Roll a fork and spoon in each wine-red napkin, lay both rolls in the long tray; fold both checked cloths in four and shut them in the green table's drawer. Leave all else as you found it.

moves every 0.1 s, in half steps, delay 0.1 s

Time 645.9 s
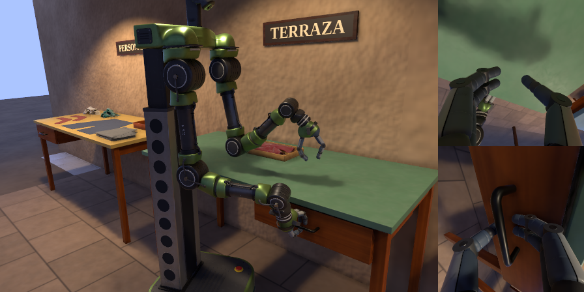C515 R583663541561550561535414536021t500475646i512513644m488513644e477607547 L604606586513599488596485476035t500526646i512475647m488474647e526606640

Ri500524502m500524502
R497498499i500521501m500520501
Ri500517501m500516501
hold
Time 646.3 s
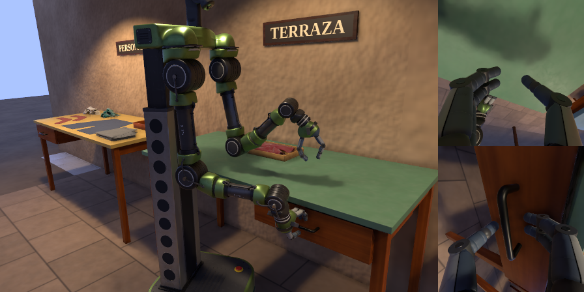C515 R581663539561550561536414535042t500470646i512530645m488531645e476607547 L603606586513599488596485476035t500526646i512475647m488474647e526606640

Ri500512502m500511502
Ri500511502m500510502
Ri500510503m500509503
Ri500509503m500508503
Rm500507503
Ri500508502m500507502
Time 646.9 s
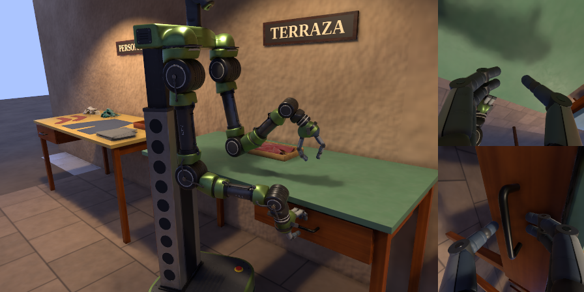C515 R581663539561550561535413535044t500470646i512531646m488532646e476607547 L603606586513599488596485476035t500526646i512475647m488474647e526606640

Ri500508502m500506502
Ri500508502
R504498505i500507502m500506502
R499494503m500506502
R492490495m500505502
R484484487i500507501m500505501
R477480479i500505501
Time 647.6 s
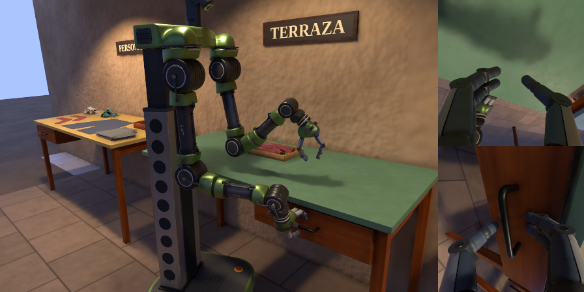C515 R581662539561550561535413535044t500470646i512531648m488531648e475607547 L604606586513599488596485476035t500526646i512475647m488474647e526606640

R471480474i500499499m500498499
R468478471i500494498m500494498
R468478471i500493498
R471480474m500496499
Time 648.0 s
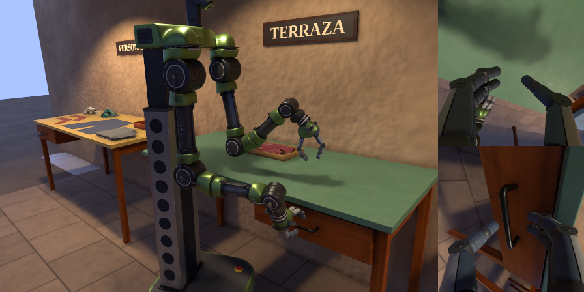C515 R577659535561550561535414536045t500470646i512534648m488532648e474607548 L604606586513598488596485476035t500526646i512475647m488474647e526606640

R477484479
R484488487
R491494493
hold
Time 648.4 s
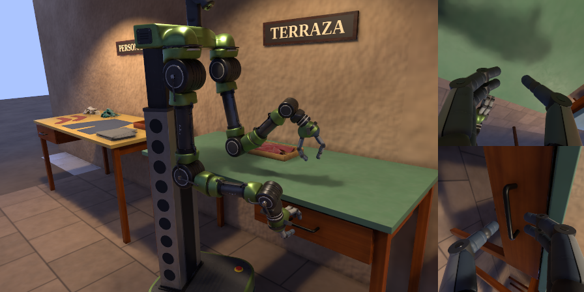C515 R573656531561550561535414536041t500470646i512529646m488529647e472607549 L604606586513599488596485476035t500526646i512475647m488474647e526606640

hold
hold
R495492498498498501500t500496500i500503500m500504500 L496496501t500504500i500496500m500496500
R491484493496498501500t500487500i500512500m500512500 L494494500t500512500i500488500m500488500
R483472483491496503500t500480500i500520500m500520500 L492490501497500499500t500520500i500480500m500480500
